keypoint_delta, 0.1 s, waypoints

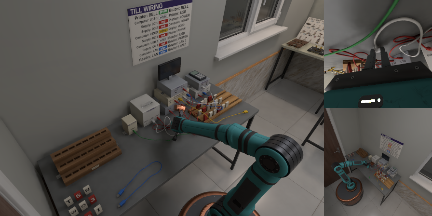R 127 983 972, 12 75 66, -98 0 18, 16. Camera 1807, 0 64 77, 100 0 0

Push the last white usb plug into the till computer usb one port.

R500475509491500501508500497
